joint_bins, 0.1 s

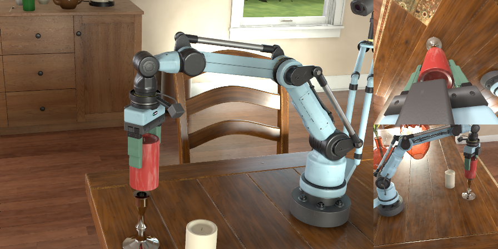R joints -49 38 81 0 90 48, 329 376 1005, 0 0 -100, 1 -100 0, 65. Camera -254 1323 1525, 42 -83 -37, -88 -47 4

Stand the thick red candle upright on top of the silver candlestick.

128 130 128 128 128 128 151
